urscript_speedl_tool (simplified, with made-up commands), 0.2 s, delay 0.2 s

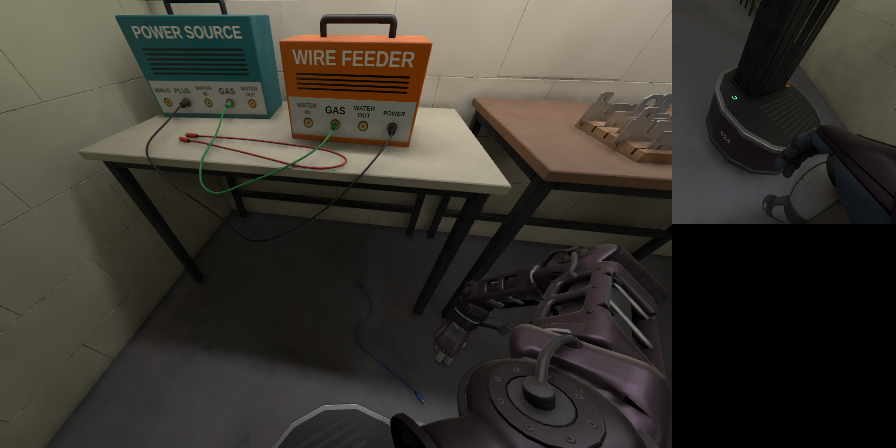R 307 693 202, 8 99 -11, -79 0 -61, 27, tips 12 20 104, 20 59 106, 5 59 105, -8 33 55, -18 33 50. Base. Head -24 43. Camera 1119, 0 68 73, 100 0 0

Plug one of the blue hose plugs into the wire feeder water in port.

speedl(in_tool([-0.012, 0.002, 0.068, 0.00, 0.00, 0.00]), a=5)
rq_move(168)
set_thumb([0.000, 0.000, 0.000])
set_index([0.000, 0.000, 0.000])
set_middle([0.000, 0.000, 0.000])
set_ring([0.000, 0.000, 0.000])
set_little([0.000, 0.000, 0.000])
set_base([0.000, 0.000, 0.00])
set_head([0.00, 0.00])
